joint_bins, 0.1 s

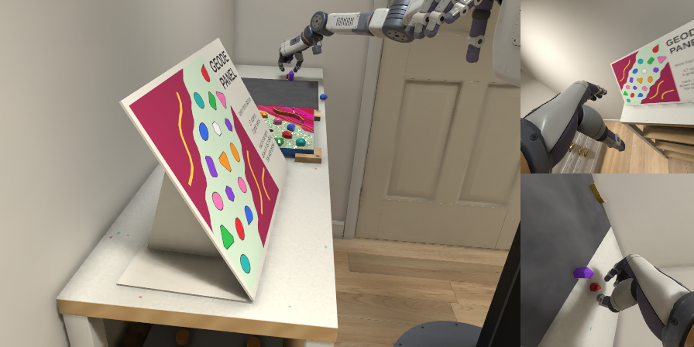R joints -33 61 60 36 75 -38 -67, 128 -964 888, -20 -46 -87, 89 -45 3, 17, tips 15 24 125, 16 70 126, 7 43 74, -10 40 66, -21 39 60. L joints 125 16 -97 143 -113 99 -53, 381 22 1162, 35 0 -94, -94 -2 -35, 96, tips 15 12 123, 21 -106 124, 4 -106 125, -13 -107 122, -28 -104 102. Torso joints 741. Base. Camera 832 470 1257, -34 -82 -45, -93 37 2

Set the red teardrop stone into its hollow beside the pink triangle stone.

133 129 128 121 133 126 115 45 128 128 128 128 128 128 128 128 128 128 128 128 128 128 128 128 128 128 128 128 128 128 255 128 128 128 128 128 128 128 128 128 128 128 128 128 128 128 128 128 128 128
